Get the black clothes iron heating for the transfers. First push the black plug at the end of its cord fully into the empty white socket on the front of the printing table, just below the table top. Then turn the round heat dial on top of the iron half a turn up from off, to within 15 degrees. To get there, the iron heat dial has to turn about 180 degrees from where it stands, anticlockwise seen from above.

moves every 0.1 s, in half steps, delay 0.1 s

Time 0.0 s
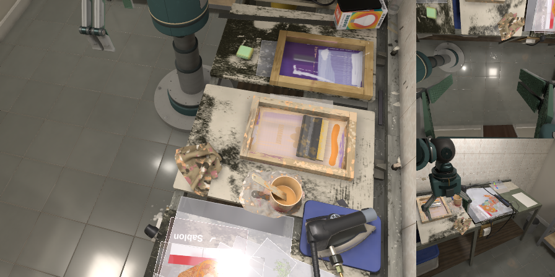C561 R427653426503600495475496403164e450502567

hold
R500502500
R500510500e500508500
R500518500e500520500
R500526500e500530503
R500532500e501536501
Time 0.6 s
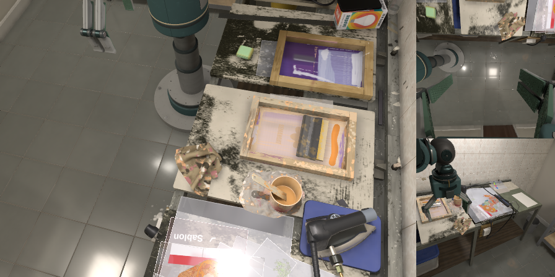C561 R427656426503600495475496403164e450506567

R500542500e500540500
R500548500e499542496
R500552500e499542493
R500546500e500540497
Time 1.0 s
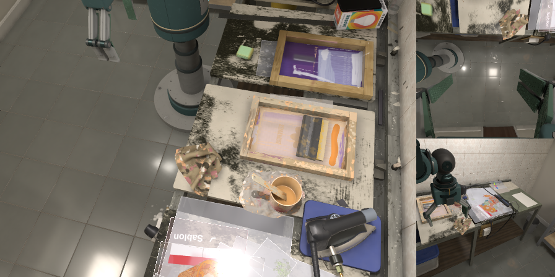C561 R427666426503600495475496403164e450515566

R500540500e500540500
R500538500e500540500
R500540500e500540500
R500538500e500540500
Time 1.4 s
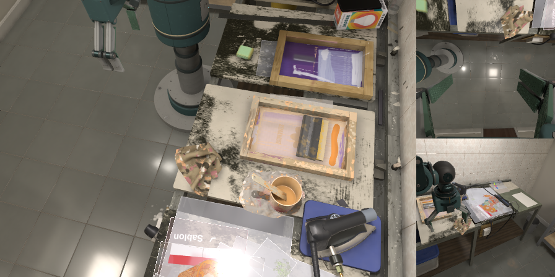C561 R427675426503600495475496403164e450524566

R500538500e500540500
R500538500e500540500
R500542500e500540500
R500540500e500540500
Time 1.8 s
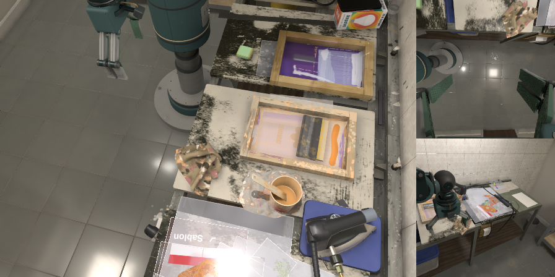C561 R427684426503600495475496403164e450533566

R500540500e500540500
R500538500e500540500
R500538500e501540501
R500540500e500540500
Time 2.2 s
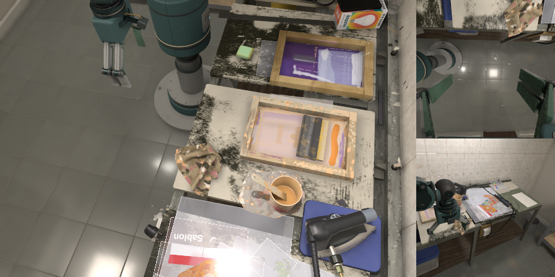C561 R427693426503600495475496403164e450542566

R500542500e500540500
R500540500e500540500
R500538500e500540500
R500538500e500540500
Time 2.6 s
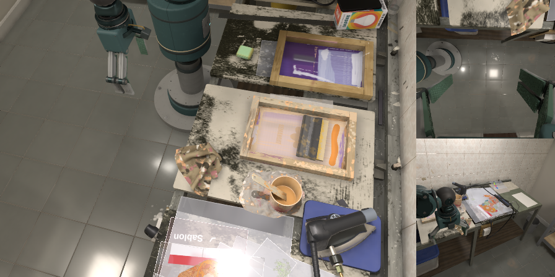C561 R427702426503600495475496403164e450551566

R500540500e500540500
R500540500e500540500
R500540500e500540500
R500538500e500540500
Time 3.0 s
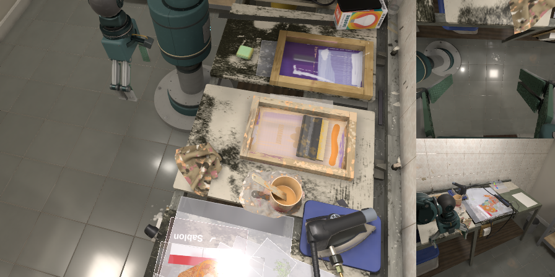C561 R427711426503600495475496403164e450560566

R500536500e501540501
R500532500e501540504
R500526500e501536507
R500518500e500524503
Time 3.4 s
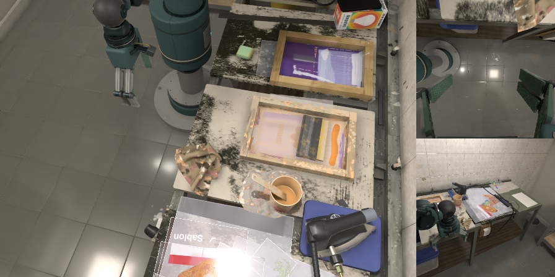C561 R427719426503600495475496403164e450569567

R500508500
hold
hold
hold
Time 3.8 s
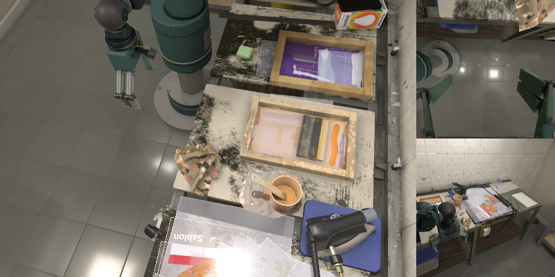C561 R427720426503600495475496403164e451570567

hold
R495504473499500493495
R489506445496502484486
R485508418493504476500
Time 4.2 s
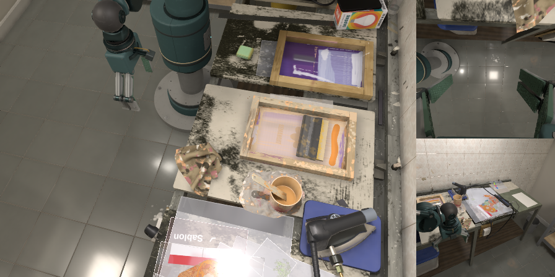C561 R426721420508599494475496403164e449571562

R482508404488504472475
R478510389487504468500
R477510383485506466491
R476510381483508466500
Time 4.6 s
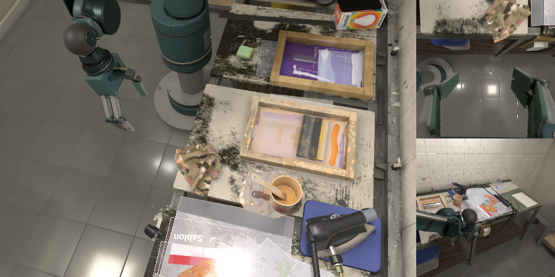C561 R422723397531594486470495405129e440576540

R477510383481508468490
R477510383481508468500
R476510381481508468491
R477508383481508468500
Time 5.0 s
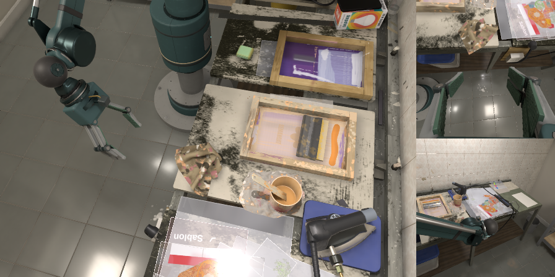C561 R417725371551582474464493407109e429586519

R477510383478510468490
R477510383478510468500
R476510384478510468491
R477510383477512469500
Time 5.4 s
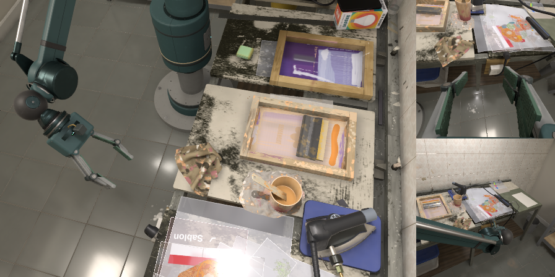C561 R413727345567563461457491410089e417600500

R483512386478512471491
R503530400481510476500
R523548416487508485496
R536548443491506492500
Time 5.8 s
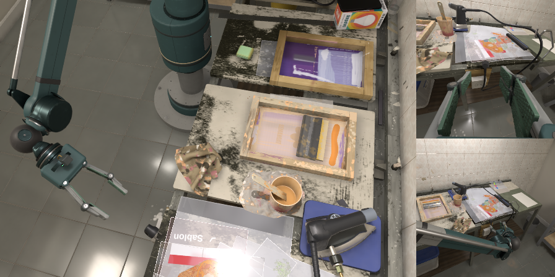C561 R413733323574546451451489414075e410616483

R534542466
R522522486
R508508497
hold
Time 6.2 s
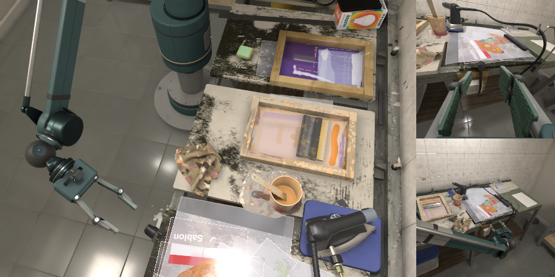C561 R418739318574544449449488415075e411620479

R500500500
R503500500501500501493
R521504496
R544508492503500500487
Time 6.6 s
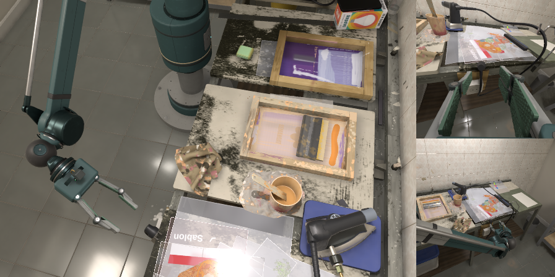C561 R420739318574545449449488415075e412620479

R552512490504502501500
R548514485503502503497
R542516483
R537518483
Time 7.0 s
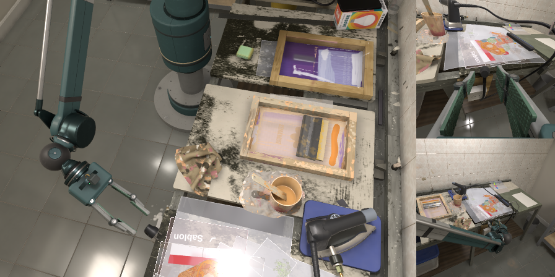C561 R431742315573546450448489415058e417620477

R528518483
R527518481500500500496
R524516484
R521512487
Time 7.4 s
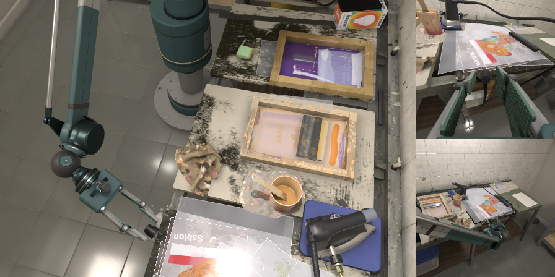C561 R437746311573546450449489415054e420623473

R511506491
hold
hold
R500500500500500500460
R500500500500500500460
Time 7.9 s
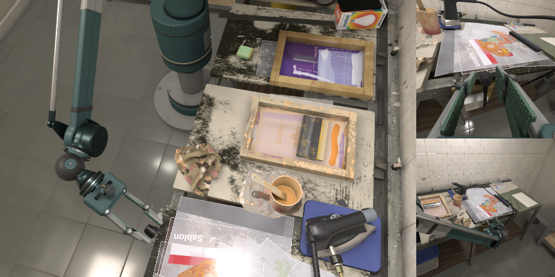C561 R438747310573546450449489415054e420624472

R500500500500500500460
hold
hold
R500500500500500500460
R500500500500500500490
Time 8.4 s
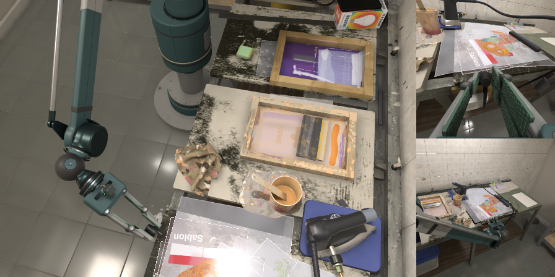C561 R438747310573546450449489415034e420624472

R500500500500500500490
R500500500500500500490
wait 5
R490480507
R479460513
R465456522500498494500
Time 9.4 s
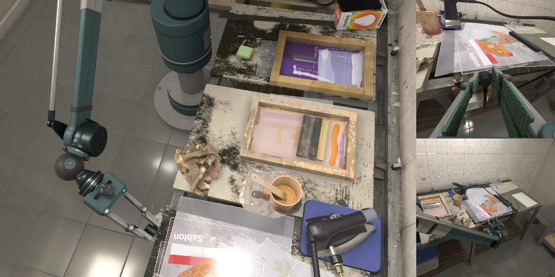C561 R437744311573547450449489415034e420621475

R452470526500494486500
R438492529497486477500
R432520529495480470500
R432540526494480469500
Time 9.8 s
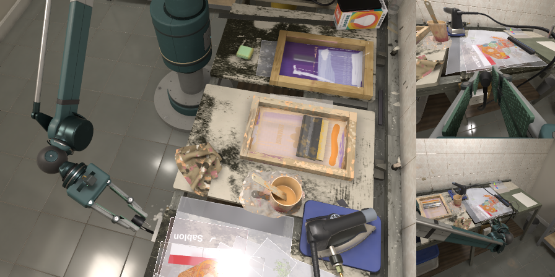C561 R426740317580538454453494412034e410627473

R439554525494480469500
R458572517494480475500
R475586509494482477500
R490592504497486480500
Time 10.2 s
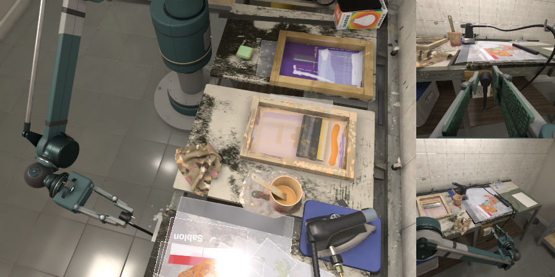C561 R414753321592518464464498407034e397651462

R496594501497488483500
R499590501497490486500
R499586501498490487500
R497570500498492490500
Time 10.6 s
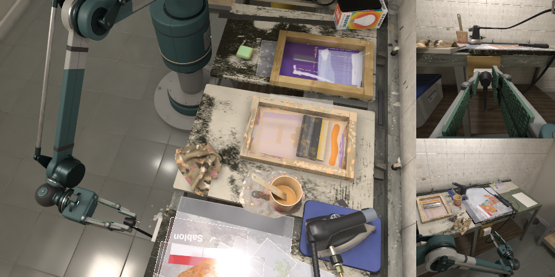C561 R413773322596505472472500404034e393677453

R499552501499494493500
R499526501
hold
hold
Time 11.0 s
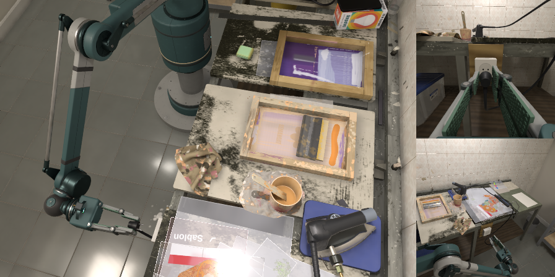C561 R413782322597500475475501403034e392686451

R501500499
hold
hold
hold
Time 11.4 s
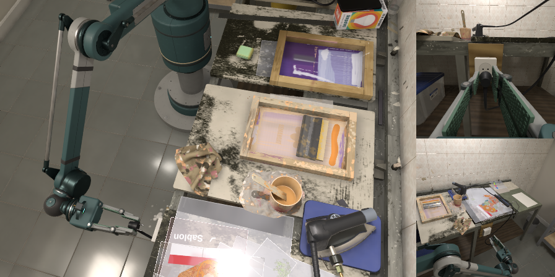C561 R413782322597501475475500403034e392686451

R521498496500498500500
R541500490
R549500487
R542500488
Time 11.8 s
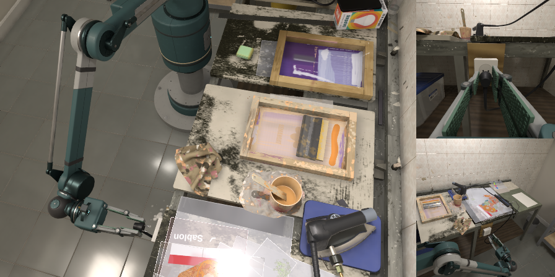C561 R420782320597501476476500403034e395685450

R534500491
R523500494
R514500497
R514500497
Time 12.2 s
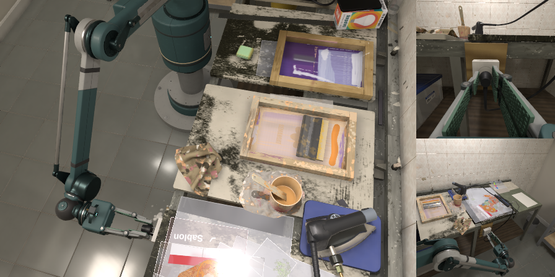C561 R426782318597501476476500403034e398684449

R514500497
R514500497
hold
hold
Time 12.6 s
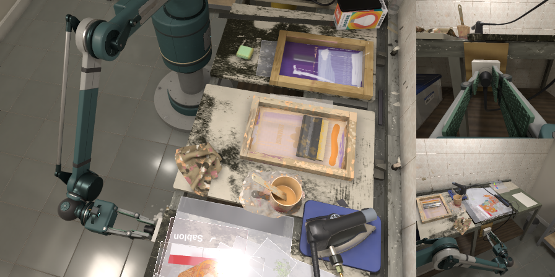C561 R427782318597501476476500403034e399684449

R514500497
R520500494
R525500494
R525500494
